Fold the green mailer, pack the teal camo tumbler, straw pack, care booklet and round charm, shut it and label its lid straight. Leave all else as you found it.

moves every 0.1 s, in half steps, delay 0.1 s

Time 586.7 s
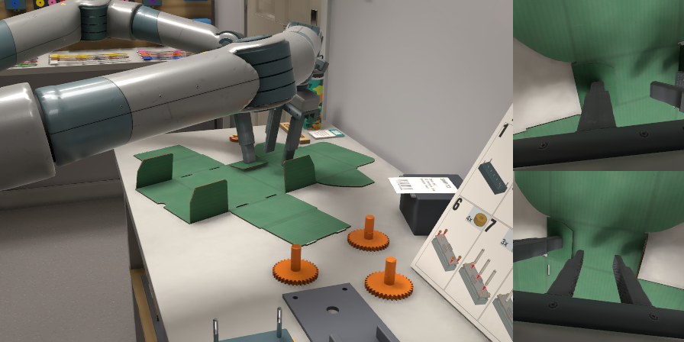C520 R511607566485597521558525423060e499540468 L497621586517597480560474424000e402540613

R475476442495542504500e522460437
R475488435495546504500
R473490434495548504500
R473492434494550503500 L497506498
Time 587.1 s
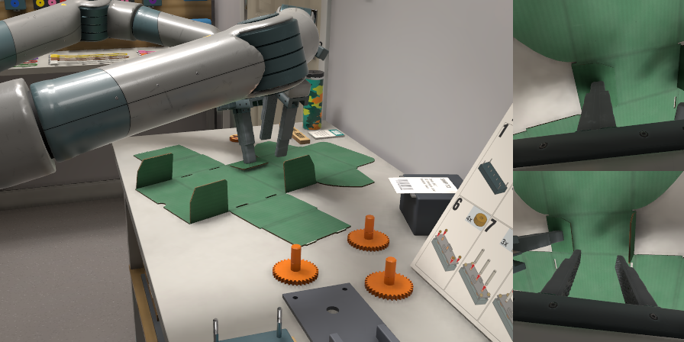C520 R508602558488597521541524412060e502534460 L497621586516597480560474424000e403540613

R473492434493550505500 L487470511506500506500
R473492434493548505500 L473430526511500509540e495450493
R471490433494548506500 L464398539518504513540
R468488431495548504500 L459390536521508512540
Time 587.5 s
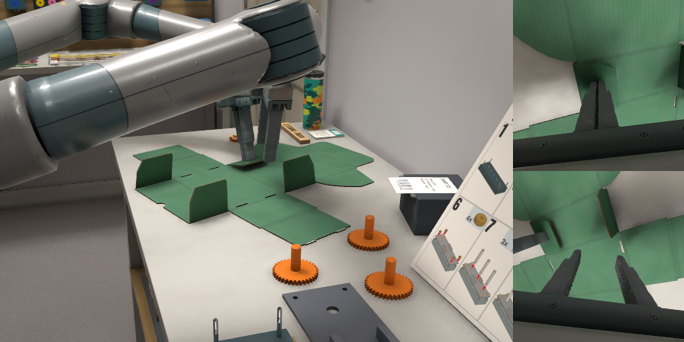C520 R504601548492598521514522403060e504528449 L495618588514597482560477424018e402538613

R468490431495550504500 L464418514518520505520
R469494437494550503540 L473450491513532498500
R467498440494548503540 L480476470508542491500
R463500444494548503540e492464470 L484484459503546486500
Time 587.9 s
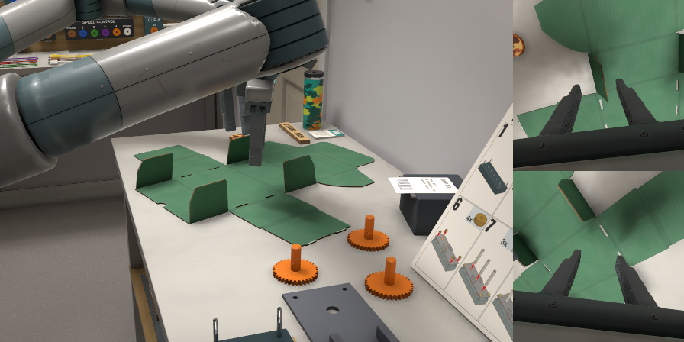C520 R499600537496598520487519403060e505522439 L490604591510599491554487417060e399528612

R456502447494548503523 L485488454502546485500
R452504452494550503500 L486488453502548485500e482502511
R448506454494550503500 L486490453502548485500e483500509
R447510456493550505500 L487490454502548485500
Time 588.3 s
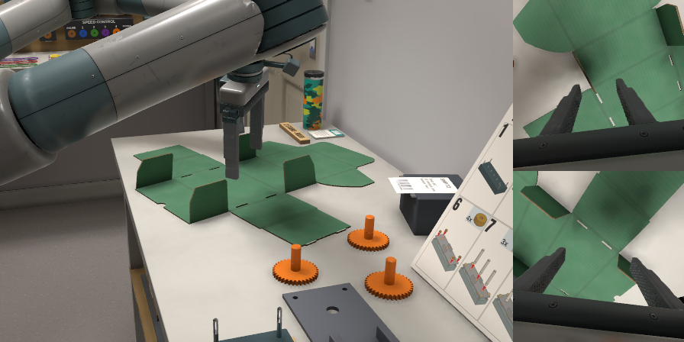C520 R493600529499598517461516409112e503515434 L487602585515598489530485406060e395528614

R446510458495548504500 L486490453502548485500
R444512457495548504500 L487490451500548484500
R444510457494548503500 L487492451500548484500
R448510459494546503500e484470504 L488494452500548484540
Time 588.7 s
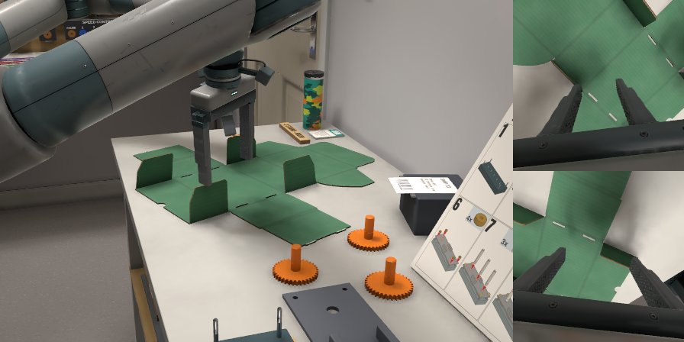C520 R484602522502599514437512423112e501510433 L485600577520597486502485401060e392528616

R461506471495534504500 L495500449502548485540
L502508448502548485540
L512518442502548485525
L522528441502548485500e529528494
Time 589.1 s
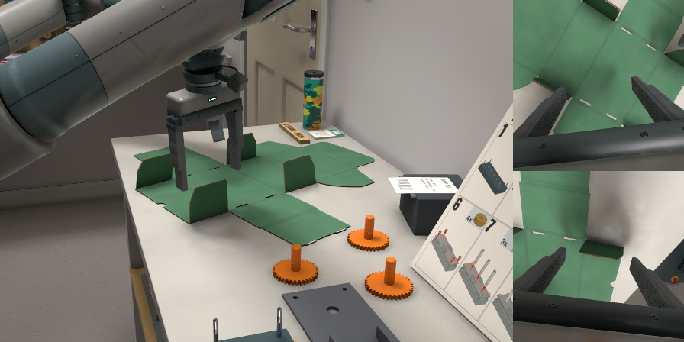C520 R477603517502599511422509439112e499506433 L484600568524595480470488405125e391532617

L527536440502548485500
L531538437502548485500
L531540437502546485500
L533540438500546484500
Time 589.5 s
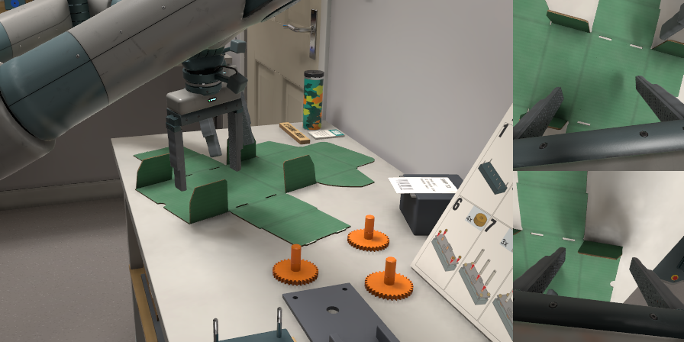C520 R477603517502599511421508439112e499506433 L489606559526593474445492417126e397538615

L533540438500548484500
L529540441500546484500e543542481
L520528456502532488500
hold
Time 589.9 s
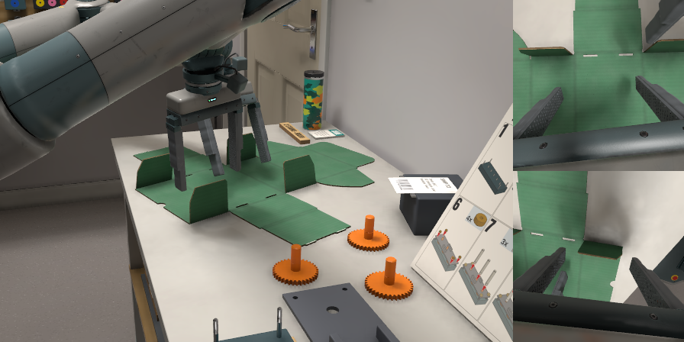C520 R477603517502599511421508439112e499506433 L494612550526591468426497432126e403543613

hold
hold
hold
hold
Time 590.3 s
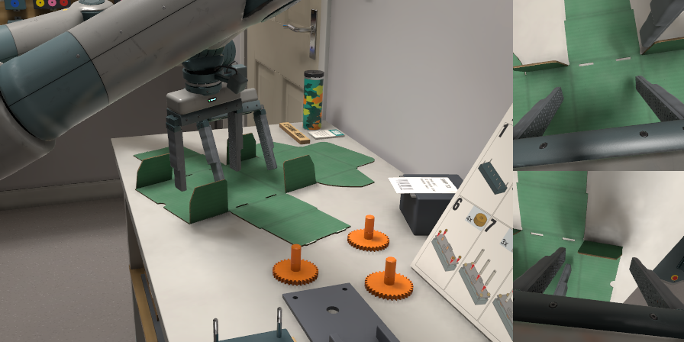C520 R477603517502599511422508439112e499506433 L495614547526591467422500438126e404544612

R498486499501484498500 L500460500500486504500
R499474502504470498460 L499424502500470509460
R502468508506456497460 L497400510502458513460
R511470518506452497460 L491410520503454515460
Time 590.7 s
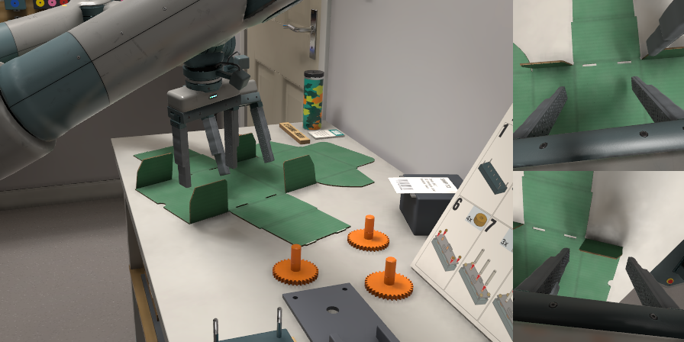C520 R477601517502599512428509431083e499506432 L495608548527591469428498431097e404541612

R523480532506450497460 L487438539503454515460e488444493
R532488548506450497460 L485466558503452515460e482458499
R539496557505450496468 L482486572501452514460e478474506
R541498562506452497500 L479494578501452514467e476482509
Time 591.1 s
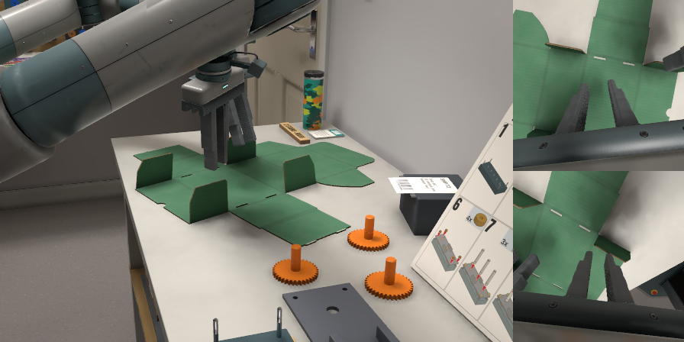C520 R481598522499599516450513414008e501510432 L494598554526594478449494414020e402531611

R542498563506452497500 L476496578501452514500e476484509
R543498561506452497500 L474498577503452515500
R543498561507450495500 L476500578503454515500
R543498561507450495500 L477498577503454515500
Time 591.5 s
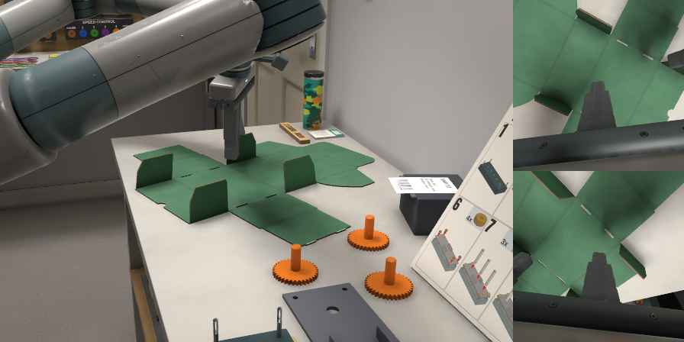C520 R488598533496598518475516405000e503516437 L490598567523596485475491404000e397528613

R545498562507450495500e505540549 L476500578503454515500
R545498562506450497500e502540549 L477498577503452515500
R542498563506450497500 L476498578503452515500
R543498561506452497500 L474498577503452515500
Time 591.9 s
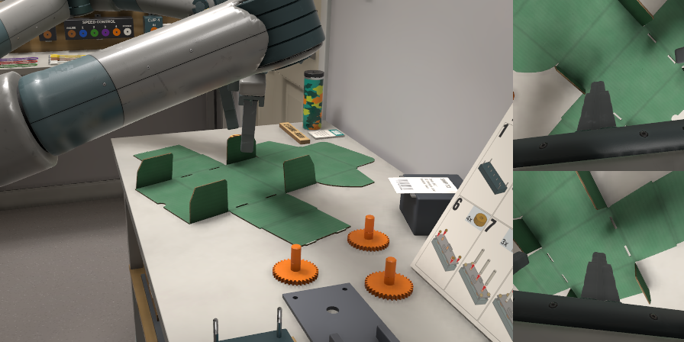C520 R496598543493598520503520402000e504522444 L487598580518598491502491400000e394526614

R542498563507452495500 L475498576503452515500e494490499
R543498561507452495500 L475500576503452515500e497490498
R543498561507450495500 L475498576503452515500
R543498561507450495500 L475498576503452515500
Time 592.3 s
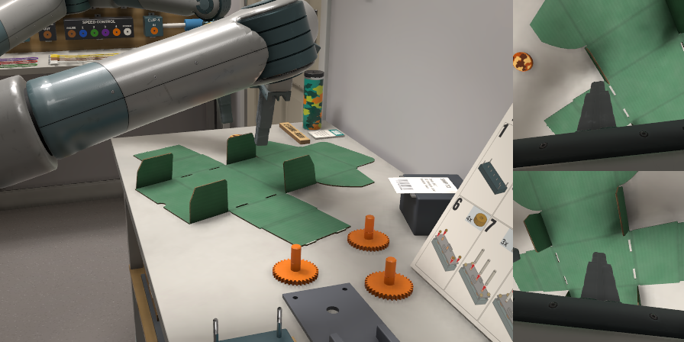C520 R503598554489597521530523407000e503529454 L483598593511599496529493405000e392524614

R543504559507452495500 L475498576503454515500
R538514554506456497500 L475504573503456515500
R530542540505466496500 L478526559502462513500
R519574527504478498500 L484554544502470508500e512524502
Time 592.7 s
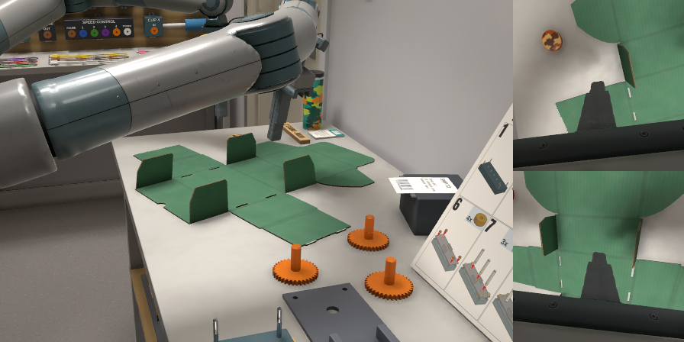C520 R510600565484597520556526421000e499537468 L478599607502600499556498417000e392525615

R510608510502488497500 L491590525e515540506
R503624502 L496612511e517550507
R501608498 L498614499502498501500
R499578497 L504596493
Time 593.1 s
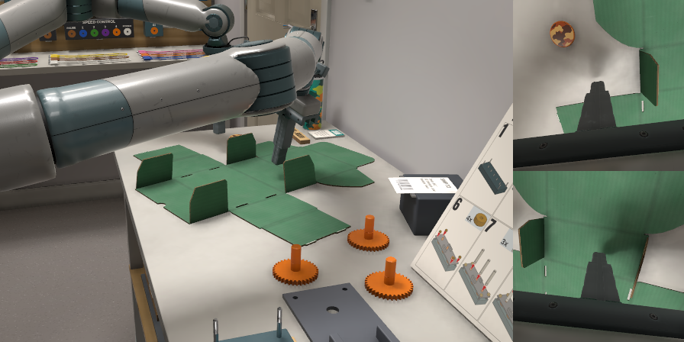C520 R512616566484597520560525424000e499545471 L477613610500600499562499421000e393529616

R499542497 L509560484
L511526481
L511494481
L510474487
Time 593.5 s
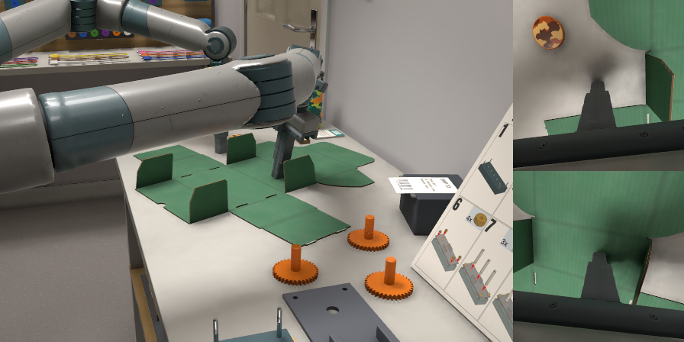C520 R512622567485597521560526424000e499550471 L479623609500600500562500421000e395535616

R499512497499500502500 L510458487
L512448484
L516446477
L521448471e524474479
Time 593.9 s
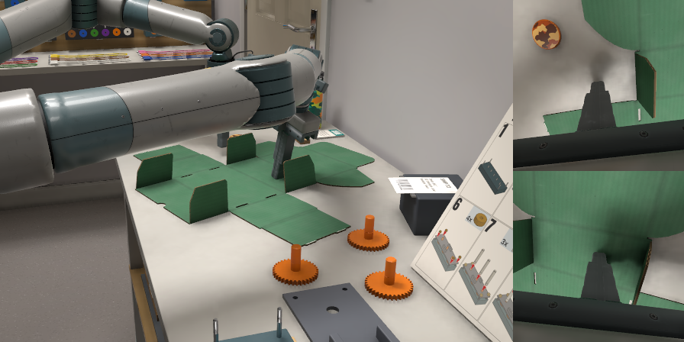C520 R512622567484597520560526424000e499550471 L480617606500600500562500421000e396533615

L526454466e530476476
L529462461e534480473
L530474460e535488474
L534486457498500499500
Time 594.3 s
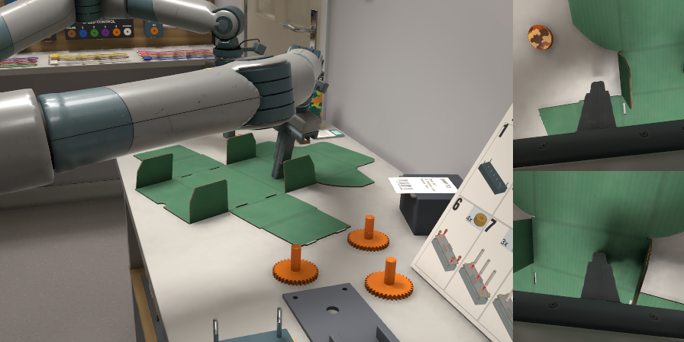C520 R512622567484597520560526424000e499551471 L484610601500600500562500421000e400529612

L535502455493500496500
L534510457489500491500
L523512467
L513506482494500494500
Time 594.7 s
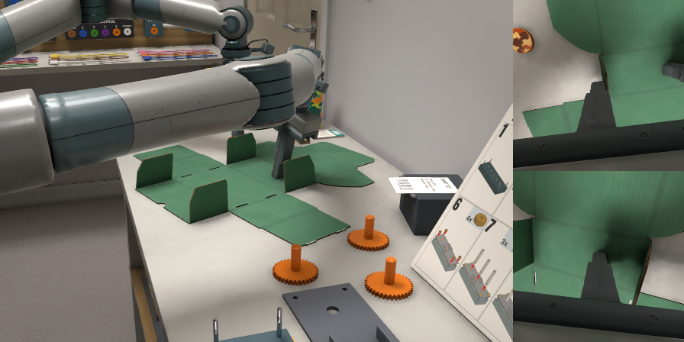C520 R512622567484597520560526424000e499551471 L490610594503600496562495421000e404530609

hold
hold
hold
hold
L511510485491500492500
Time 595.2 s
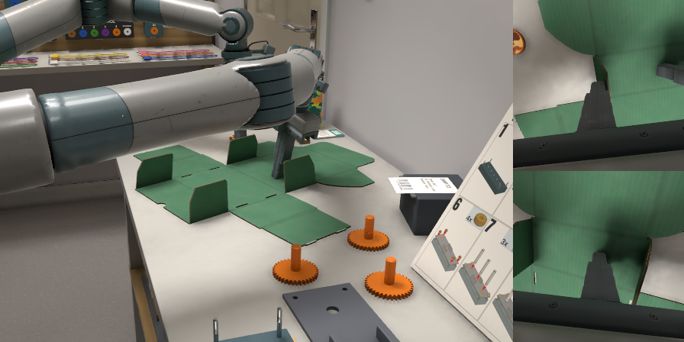C520 R512622567484597520560526424000e499551471 L491611593504600495562493422000e404530609

L521522471481500485500
L528538463476500482500
L527544465476500482500
L520544472483500486500e498542512
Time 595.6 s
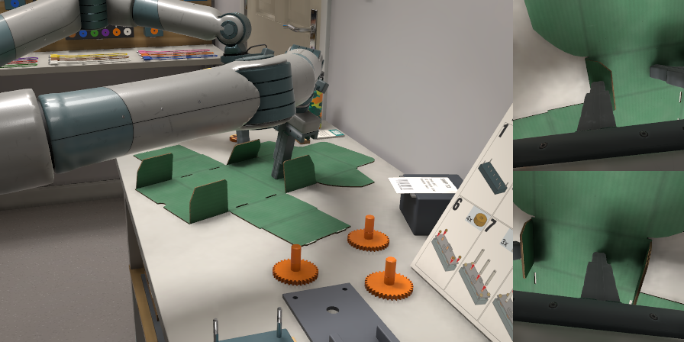C520 R512622567484597520560526424000e499551471 L493613590510599487561483422000e403534611

R499506497 L514540480
R499468497 L508534486
R498424496500500500540 L505528491
R498388492500504500540 L501518494
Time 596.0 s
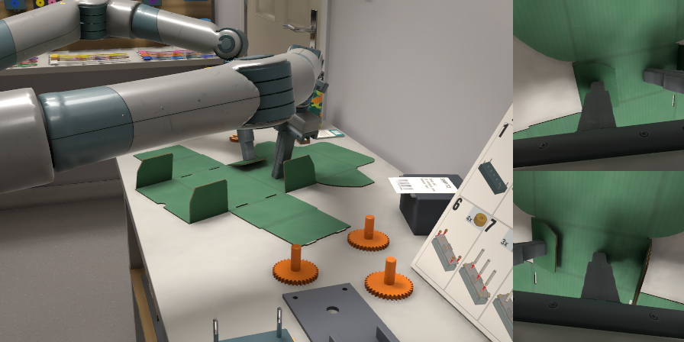C520 R512621567484597520560526424000e499549471 L496621586516596480560474424000e402540613

R493378484500510500540
R487412470497522501520e506440469
R480450454496534502500e516448447 L500512496499500502500
R475476442495542504500e522460432
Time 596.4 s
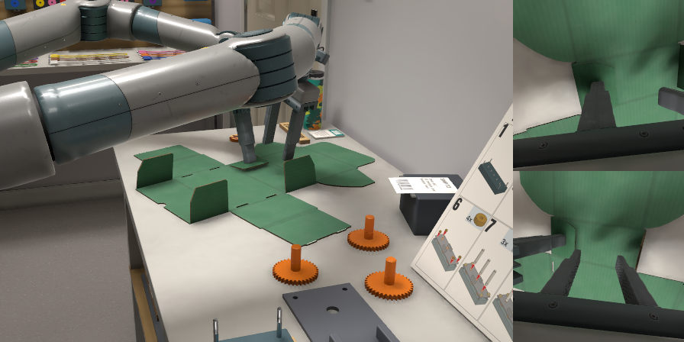C520 R511605565485597521556525421061e499540468 L497621586517596480559474424000e402540613

R475488435495546504500
R473490434494548503500
R473492434494548503500 L497506498502500501500
R473492434493550505500 L487470511506500506500
